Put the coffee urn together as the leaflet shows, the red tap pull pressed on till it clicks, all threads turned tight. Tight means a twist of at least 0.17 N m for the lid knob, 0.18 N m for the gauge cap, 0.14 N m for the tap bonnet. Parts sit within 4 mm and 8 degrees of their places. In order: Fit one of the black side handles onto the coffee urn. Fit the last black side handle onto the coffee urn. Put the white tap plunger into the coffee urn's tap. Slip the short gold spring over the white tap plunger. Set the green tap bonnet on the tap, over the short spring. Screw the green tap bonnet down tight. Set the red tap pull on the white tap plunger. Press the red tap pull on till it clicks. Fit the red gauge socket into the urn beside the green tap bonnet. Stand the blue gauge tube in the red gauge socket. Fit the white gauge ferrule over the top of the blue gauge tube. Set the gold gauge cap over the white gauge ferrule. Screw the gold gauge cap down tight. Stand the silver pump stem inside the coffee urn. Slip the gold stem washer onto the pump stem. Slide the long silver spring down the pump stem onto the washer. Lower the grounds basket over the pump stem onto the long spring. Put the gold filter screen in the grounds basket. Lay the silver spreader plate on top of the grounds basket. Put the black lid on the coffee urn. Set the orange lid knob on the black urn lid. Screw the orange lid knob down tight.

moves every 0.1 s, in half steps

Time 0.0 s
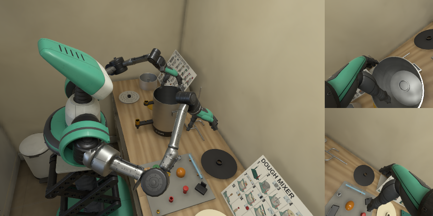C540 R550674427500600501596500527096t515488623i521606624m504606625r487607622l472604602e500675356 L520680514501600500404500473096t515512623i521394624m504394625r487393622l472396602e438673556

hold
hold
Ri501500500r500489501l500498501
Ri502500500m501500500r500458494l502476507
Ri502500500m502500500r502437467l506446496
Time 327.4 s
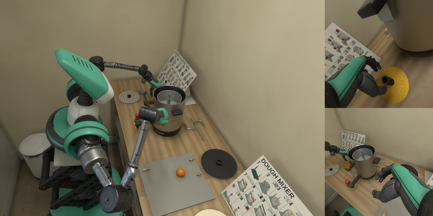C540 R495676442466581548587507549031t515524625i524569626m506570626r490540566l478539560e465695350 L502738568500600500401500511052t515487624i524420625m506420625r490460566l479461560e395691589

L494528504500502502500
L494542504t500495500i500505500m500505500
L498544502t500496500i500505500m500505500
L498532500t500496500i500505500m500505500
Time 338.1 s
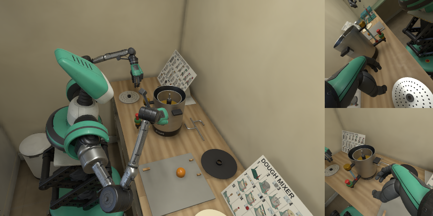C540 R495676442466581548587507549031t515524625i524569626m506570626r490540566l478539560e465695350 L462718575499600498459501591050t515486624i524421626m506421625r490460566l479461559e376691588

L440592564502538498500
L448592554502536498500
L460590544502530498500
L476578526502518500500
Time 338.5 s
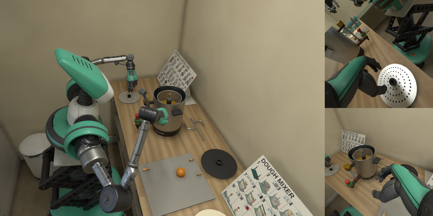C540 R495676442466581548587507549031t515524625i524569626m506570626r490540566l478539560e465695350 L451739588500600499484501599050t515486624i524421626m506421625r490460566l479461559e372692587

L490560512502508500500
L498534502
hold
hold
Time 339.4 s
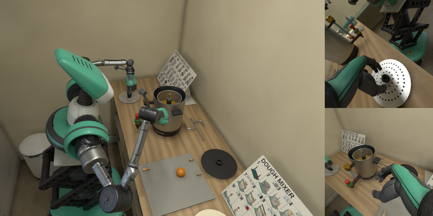C540 R495676442466581548587507549031t515524625i524569626m506570626r490540566l478539560e465695350 L449749589500600500485500599043t515483625i524425626m507425625r490460566l479461559e372692587

L496546502t500495500i500506500m500505500
L500534500t500496500i500506500m500505500
L500516500t500496500i500506500m500505500
Lt500496500i500506500m500505500
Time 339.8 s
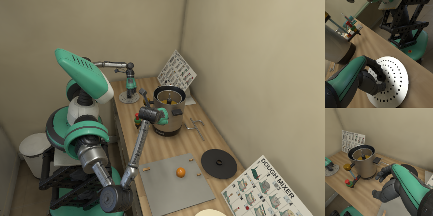C540 R495676442466581548587507549031t515524625i524569626m506570626r490540566l478539560e465695350 L449754589500600500485500599031t515478625i524432626m506431625r490460566l479461559e372693587

Lt500495500i500506500m500505500
Lt500495500i500507500m500505500
Lt500495500i500501500m500505500
L500500500500502500500t499500500i500500499m500505500
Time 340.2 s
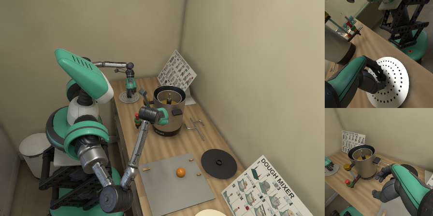C540 R495676442466581548587507549031t515524625i524569626m506570626r490540566l478539560e465695350 L449754589500600500485500599023t515474625i524436626m506436625r490460566l479461559e372693587

Lt500498500i500502499m500501500
Lt500493499i499507499m500502499r500500499
Lt501488497i499508499m500503498r500500497l500500498
Lm500504498
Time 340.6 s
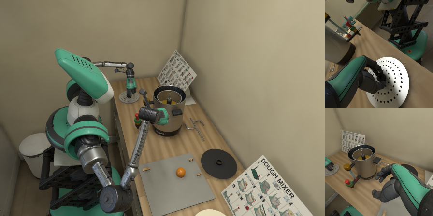C540 R495676442466581548587507549031t515524625i524569626m506570626r490540566l478539560e465695350 L449754589500600500486500599021t515474625i524437626m507437625r490460565l479461558e372693587

Lt501488497i499507498m500505498r500500497l501500497
Li499508498r500500497
Lr500500497l501499498
Lm499504499r500500497l500500498
L500502500
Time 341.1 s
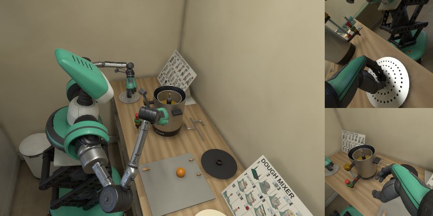C540 R495676442466581548587507549031t515524625i524569626m506570626r490540566l478539560e465695350 L449754589500600500486500599021t515474625i524438626m506438625r490460560l479460554e372693587

Lr500499497l500500498
hold
Lt502486496i499508497m500504498r500499498l500499498
Lt502485496i498509497m500505498r500499498
Lt502484496l500499499
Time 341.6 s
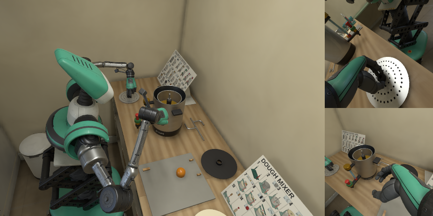C540 R495676442466581548587507549031t515524625i524569626m506570626r490540566l478539560e465695350 L449754589500600500486500599020t515473625i524438626m506438625r490459558l478459552e372693587

L500490502t502485496r500499499l500499499
L500468502r499499499
L502440496500494500500r499498499
L508414484498486500500
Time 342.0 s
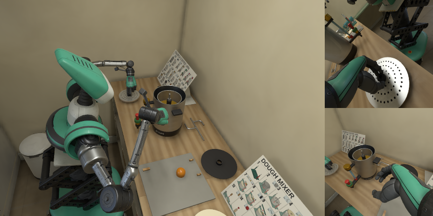C540 R495676442466581548587507549031t515524625i524569626m506570626r490540566l478539560e465695350 L449751589500600500486500599020t515473624i524438626m506438625r490458556l478458551e371692587

L518398470498476500500
L528392456496464498500
L538394444496456500500
L542396440494454500500
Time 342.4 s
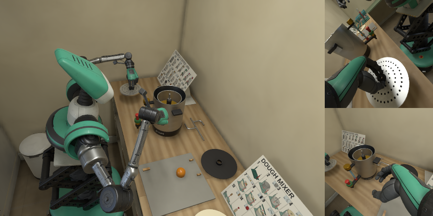C540 R495676442466581548587507549031t515524625i524569626m506570626r490540566l478539560e465695350 L454728581501600498463502593020t515473624i524438626m506438625r490457556l478458551e369691586

L546398436494456500500
L548402434494458500500
L552404434496462500500
L556408434498464500500
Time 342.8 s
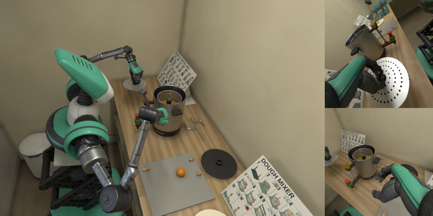C540 R495676442466581548587507549031t515524625i524569626m506570626r490540566l478539560e465695350 L462710569501600495441505580020t515473624i524438626m506438625r490457556l478458551e373690587

L560410430498464500500
L564414428498464500500
L568420426498466500500e586474509
L573426424498466502500e596464503
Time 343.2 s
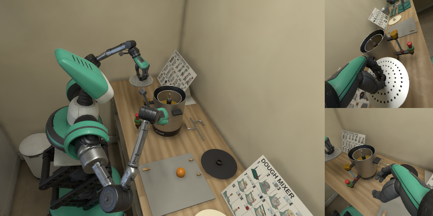C540 R495676442466581548587507549031t515524625i524569626m506570626r490540566l478539560e465694350 L477691553502600494421505562020t515473624i524438626m506438625r490457556l478458551e388687589

L577434423500466502500e600458493
L583446421502466502500e604460485
L587454419502468500500e602452471
L591464417502466500500
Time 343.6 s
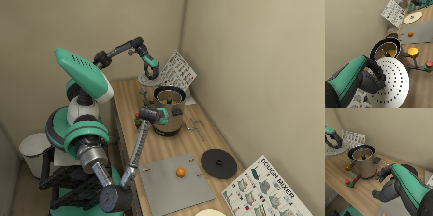C540 R495676442466581548587507549031t515524625i524569626m506570626r490540566l478539560e465694350 L492679537502600495410504543020t515473624i524438626m506438625r490457556l478458551e409678586

L593472415504466500500
L595482415504464502500
L593496419504464502500
L585512425504466500500e574460434
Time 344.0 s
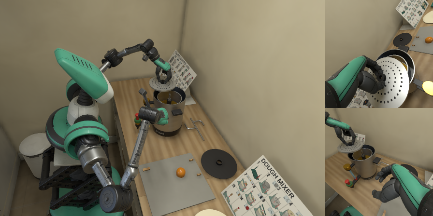C540 R495676442466581548587507549031t515524625i524569626m506570626r490540566l478539560e465694350 L511675520501600498402501520020t515473624i524438626m506438625r490457556l478458551e429668574

L564530444504474500500e550478452
L534544472502484498500
L512542494i499510497
L500524502
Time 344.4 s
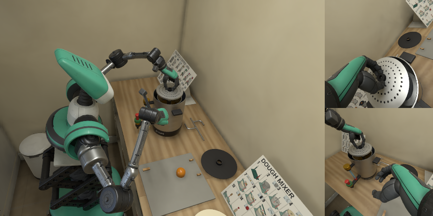C540 R495676442466581548587507549031t515524625i524569626m506570626r490540566l478539560e465694350 L519682512501600500400501508020t515473624i524438626m506438625r490457556l478458551e436667568

L498506502500500500500
hold
L500500500
hold
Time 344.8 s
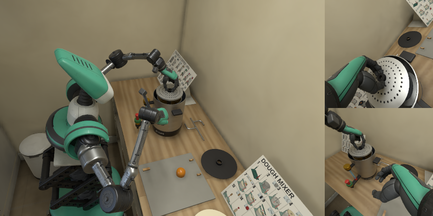C540 R495676442466581548587507549031t515524625i524569626m506570626r490540566l478539560e465694350 L519683512501600500400501508020t515473624i524438626m506438625r490457556l478458551e436667568

L502504502496500500500
L504508502494500500500
L502510500
L500510500498500500500
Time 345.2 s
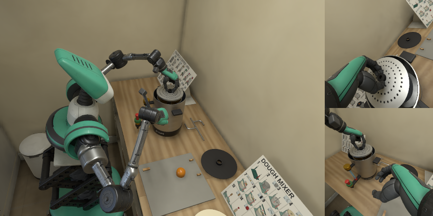C540 R495676442466581548587507549031t515524625i524569626m506570626r490540566l478539560e465694350 L520685512501600497400501508020t515473624i524438626m506438625r490457556l478458551e436669569

L500508500
L500510500
L498512500
L498512500t503485497i498511497
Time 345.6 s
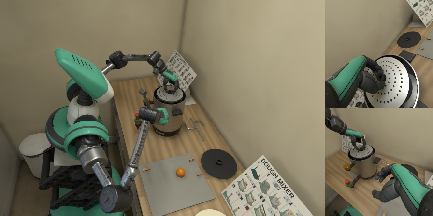C540 R495676442466581548587507549031t515524625i524569626m506570626r490540566l478539560e465694350 L520687512501600497400502508020t515473624i524438626m506438625r490457556l478458551e436670570

L500508500
hold
hold
hold
L498512500498500502500
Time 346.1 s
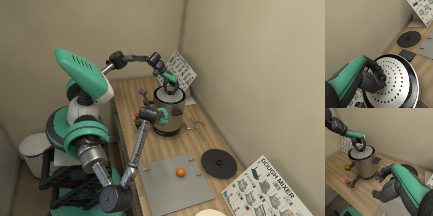C540 R495676442466581548587507549031t515524625i524569626m506570626r490540566l478539560e465694350 L520688512501600497400502508020t516473625i524438626m506439625r490457556l478458551e436670570

L498524502
L500528502498500502500
L500520502498500500500
L500512500
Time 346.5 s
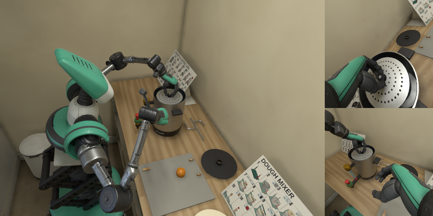C540 R495676442466581548587507549031t515524625i524569626m506570626r490540566l478539560e465694350 L520693512500600496400501508020t516473625i524438626m506439625r490457556l478458551e435673571

L498504500498500500500
Li498511496m500503499
hold
hold
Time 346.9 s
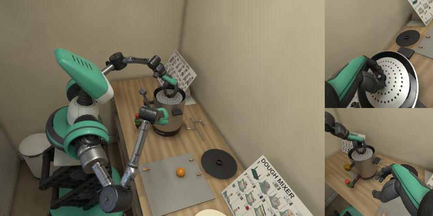C540 R495676442466581548587507549031t515524625i524569626m506570626r490540566l478539560e465694350 L520693512500600495400501508020t516474625i524438626m506439625r490457556l478458551e435673571

R518510500498502500500t500496500i500505500m500505500 L500500500t501492498i499506498m500502499
R538522500494506498500t500490500i500511500m500510500 L500502500t500499500i500500501m500501500
R564538500488508496500t500488500i500512500m500512500 Lt500501500i500499500m500499500
R582548499486510494500 L500500500t500501500i500499500m500498500
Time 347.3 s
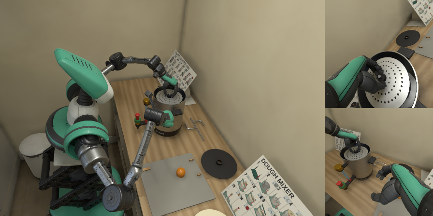C540 R504682442469584545589508545052t515514625i524581626m507581626r490540566l478539560e467696351 L520693512500600495400501508023t516475625i525437626m506438625r490457556l478458551e435673571

R598556501484512494500 Lt500502500i500498500m500497500
R604562499482514492500 L500496500t500503500i500497500m500497500
R608562499480516492500 L500478500t500508499i499489499m500492500r500502504l500501503
R608564499480516492500 L496458502t500505499m500492500r500501504
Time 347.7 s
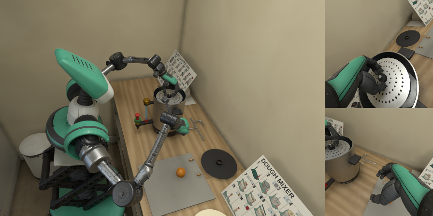C540 R523692441476589539592509537056t515511625i524582626m507583626r490540566l478539560e474700358 L520692512500600495400500508031t516479625i524432626m506433625r490458557l478459552e435673571

R608562501482514490500 L480440510496500502500t500501499i499494499r500502507l501502506
R608562501482514490500 L458436524492500506500i500499500l501501503e470480514
R608562501482514490500 L430452542486502508500i500501500r500499503l500500503
R608562501482514490500e532506544 L406474555482502508500t499499500r500500502l500500502
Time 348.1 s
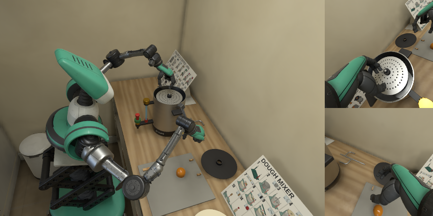C540 R548707441484595528596508526056t515511625i524582626m507583626r490540566l478539560e481703366 L510681518497599488400498508038t516480624i524427625m506427625r490459563l478460557e430670574

R608562501482514490500 L394496561482502510500i500501500r500500502
R608562501480516490500 L392506561484502510500
R608564499480516490500 L392516557484502510500r500501501l501500501
R610564499480516490500 L394524557484502512500
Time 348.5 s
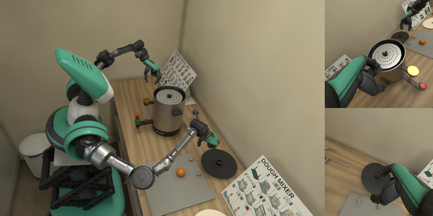C540 R570720440491598516599506515056t515511625i524582626m507583626r490540566l479539560e488704377 L488682530491597477401493510037t515480624i524427625m506427625r490460566l478460559e412677585

R608566501480516490500 L394532555482502512500
R604568501478516488500 L396538553482504510500
R590574501480516488500 L402538549484502510500l500501501
R572576500482514490500 L412536545486502510500
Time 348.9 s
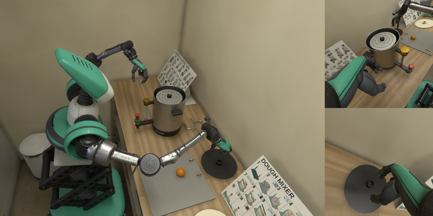C540 R590734440498600503600502504056t515511625i524582626m507583626r490540566l479539560e494704393 L468689540485593466401488512037t515480624i524427625m506427625r490460566l479461560e388685589

R542572500 L428530536488502508500
R518558500496504494500 L448524526490502506500
R504534498 L472512512
R502514498500500498500 L490504504
